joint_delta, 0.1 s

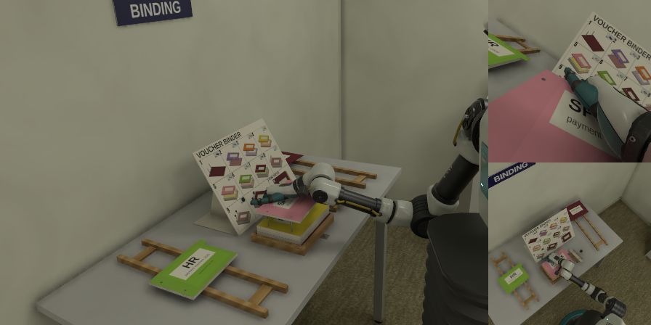R joints 18 18 98 7 -51 21, 602 -345 47, 41 4 -91, 89 -24 39, 0, tips 63 97 78, 22 47 65, 5 48 62, -13 45 57, -29 45 52. Torso joints 282. Base. Camera 367 828 696, 23 -91 -36, -97 -21 -9

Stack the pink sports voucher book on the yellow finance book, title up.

R499497493499504498500t501499501i500501497m500501497r500501497l500500500
